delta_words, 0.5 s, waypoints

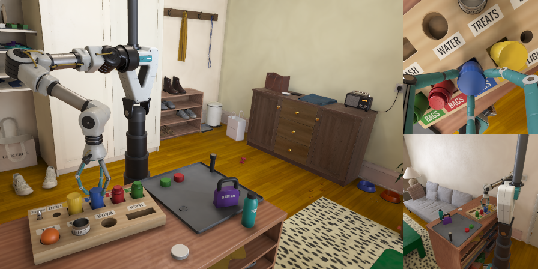R -361 631 988, 0 100 0, -86 0 52, 51, tips 0 -31 200, 28 17 199, -27 16 200. Base. Camera 738, 3 35 94, 100 -8 0

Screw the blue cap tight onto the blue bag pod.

R down 4 ccw 3 close 19t500519495i476487493m525487492 B500501500
